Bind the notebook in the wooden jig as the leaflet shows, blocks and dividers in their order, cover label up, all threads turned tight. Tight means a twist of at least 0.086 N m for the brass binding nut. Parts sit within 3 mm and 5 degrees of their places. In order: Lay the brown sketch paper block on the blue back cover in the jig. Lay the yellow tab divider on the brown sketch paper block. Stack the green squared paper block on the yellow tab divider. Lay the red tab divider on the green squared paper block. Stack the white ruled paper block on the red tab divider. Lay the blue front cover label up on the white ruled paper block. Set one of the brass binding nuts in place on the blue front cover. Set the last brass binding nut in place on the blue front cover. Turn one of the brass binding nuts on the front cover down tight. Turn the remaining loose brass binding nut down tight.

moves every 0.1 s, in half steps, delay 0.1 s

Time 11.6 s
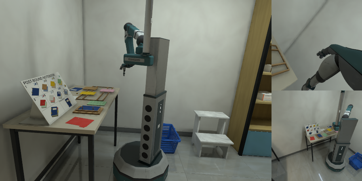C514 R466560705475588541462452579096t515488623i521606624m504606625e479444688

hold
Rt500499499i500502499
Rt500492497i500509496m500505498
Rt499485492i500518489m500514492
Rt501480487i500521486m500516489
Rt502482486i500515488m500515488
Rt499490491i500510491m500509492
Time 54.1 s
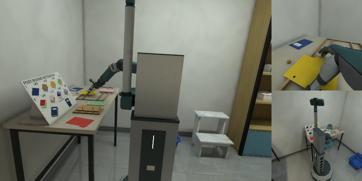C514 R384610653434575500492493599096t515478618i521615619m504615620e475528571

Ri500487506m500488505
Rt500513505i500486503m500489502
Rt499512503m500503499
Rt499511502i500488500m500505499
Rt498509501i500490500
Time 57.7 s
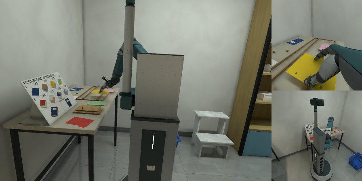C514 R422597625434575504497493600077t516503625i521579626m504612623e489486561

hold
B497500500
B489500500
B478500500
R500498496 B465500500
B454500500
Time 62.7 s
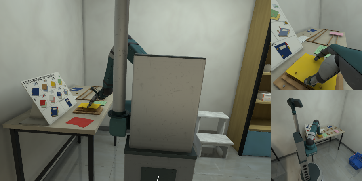C514 R417604545437577499494496600078t516503625i521579626m504612623e483488487

R501502498
hold
hold
R500502500
R500506500
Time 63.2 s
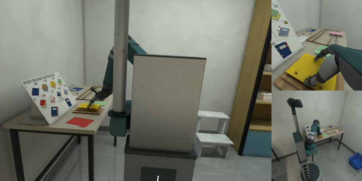C514 R418604545437577499494496600078t516503625i521579626m504612623e483489487

R500512500
R502514501
R502514501
R500510500
hold
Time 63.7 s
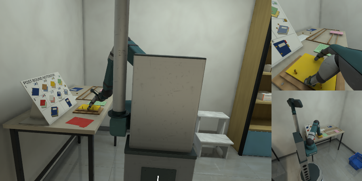C514 R418607545437577499494496600078t516503625i521579626m504612623e482491488

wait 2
Rt499506500i500503500m500492501
Rt499495499i500515499m500496500
Rt499484496i500528496m500500499
Rt499480494i500528495m500502498
Rt499478493i500519495
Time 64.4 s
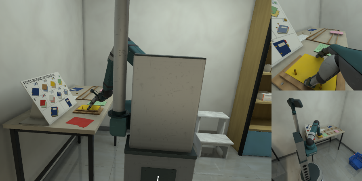C514 R417608545437577500494496600095t516498624i521604623m504611622e482491488

Rt499478493m500502499
R500498500t500493498
R502496501t500500501
R500492500
R500486500
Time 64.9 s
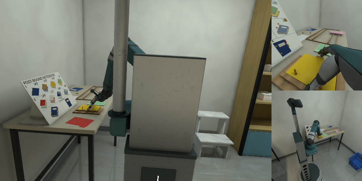C514 R418607545437577499494496600096t515480619i521612620m504613621e482491488

R500480500
R501474503t500501500
R502472513500502500500
R503476530500504500500
R503482553501506498500
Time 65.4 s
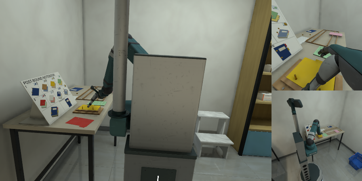C514 R418601548437577500496496600096t515481620i521612620m504613621e484487487

R504490578502506497500
R511496598502508497500
R518500609502510497500
R521500609502510497500
R522502598502508497500
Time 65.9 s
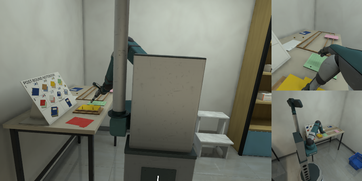C514 R420600572439579506503495600096t515481620i521612620m504613621e487494495

R520502578504506498500
R518502555504504498500
R512500531
R506500513500502500500
hold
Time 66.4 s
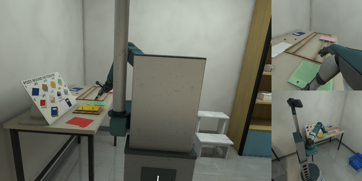C514 R423601584441580509506493600096t515481620i521612620m504613621e489499499

hold
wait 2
R500508500t500504503i500497503m500495503
R499518502501502503500t500505503
R498530503i500494503m500495503
R499538502501502505500
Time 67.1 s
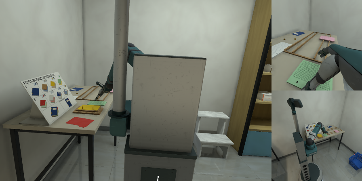C514 R423603585440580510507493600096t515484622i521611622m504609624e488502500

R499538502i500498501
R500534500
R500524500
R502518501
hold
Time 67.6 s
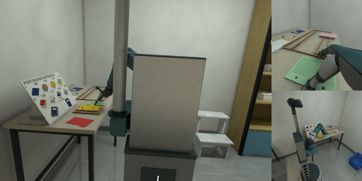C514 R423611585439579510508493599096t515486623i521607624m504608625e487508502

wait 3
R500500500
hold
Rt500512502i500487502m500488501
hold
Rm500488500
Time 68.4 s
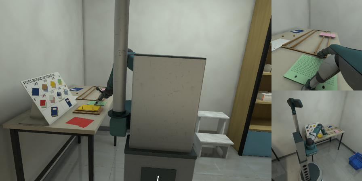C514 R423612585439578511508493599095t515491624i521600626m504603625e487508502

Rt500494499i500490500m500503500
Ri500490500
Ri500490500
Ri500490500
Rt500504501i500501500m499497500
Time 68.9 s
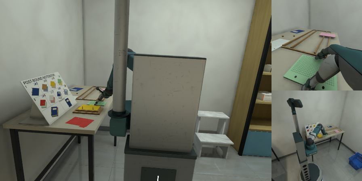C514 R423612585439579511508493599092t516487623i521584626m505604625e487508502

Rt500507502i500501500m499496500
Rt500508502i500502499m499495500
Rt499509502i500496499m500493500
hold
Rt499508502i500496500m500493500
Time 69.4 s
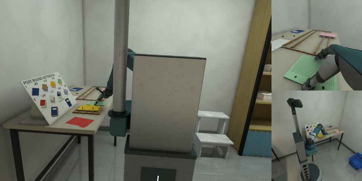C514 R423612585439578511508493599083t516493624i521581625m504600625e487508502

Rt499509501i500496500m500494500
Rt499509501
Rt499509501i500497500
Rt499507501m500494501
Rt499508502i500497500
R500500500t499509502m500493501
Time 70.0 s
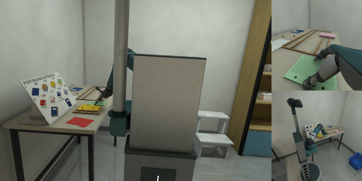C514 R423612585439578511508493599073t517499626i521576625m505598625e487508502

R500498500t499510501i500497500
R500494500t499511501m500492500
R500486500t499510501m500492500
R502478501t499509501
R502472501t499508501i500501500m500492500
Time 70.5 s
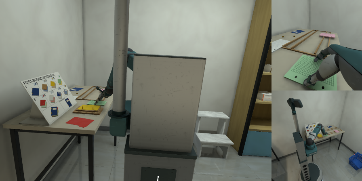C514 R423610585439579510508493599070t516501626i521573625m504599626e487506502

R499468502
R497464505
R491460511
R489462514
R488466516
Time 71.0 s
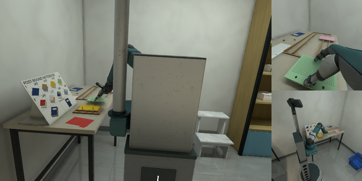C514 R422601587439579511508493599070t516501626i521573625m504599626e488501500

R491474515
R493480512
R496490507
R498494503
hold
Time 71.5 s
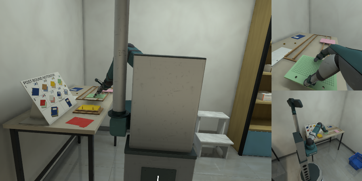C514 R419596590439579510508493599070t516501626i521573625m504599626e488501500

hold
B496500500
B484500500
B468500500
B454500499
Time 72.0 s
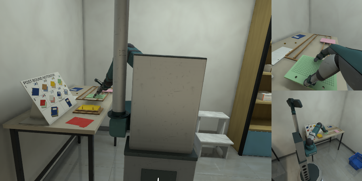C514 R419596584439579510508493599070t516501626i521574625m504599626e488501493

B446500499
B444500499
B449500500
B461500500
B476500500
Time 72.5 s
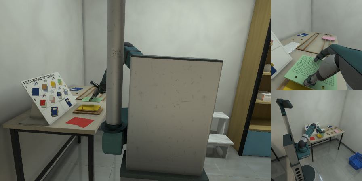C514 R418595557439578511508493599070t516501626i521574625m504599626e487501468

hold
hold
hold
hold
hold
